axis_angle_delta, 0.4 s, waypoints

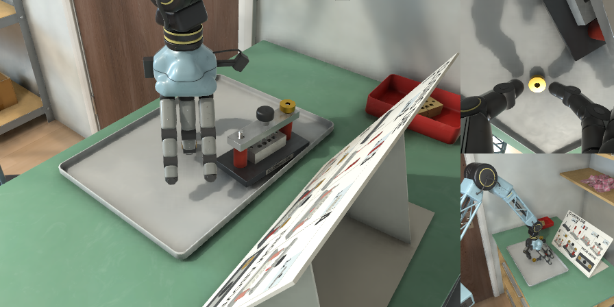R 689 -46 37, -1 0 -100, 41 -91 0, 36, tips 0 -32 176, 30 124 158, 0 27 177, -30 122 158. Camera 968 -665 538, -24 74 -63, 95 31 0

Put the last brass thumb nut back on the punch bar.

position: 0.1 0.0 -0.9; rotation: 0.09 -0.92 -0.37 0.2; gripper: 3.7; thumb: 0.0 0.1 0.0; index: 0.0 0.2 -0.2; middle: 0.0 0.2 0.1; ring: 0.0 0.2 -0.2
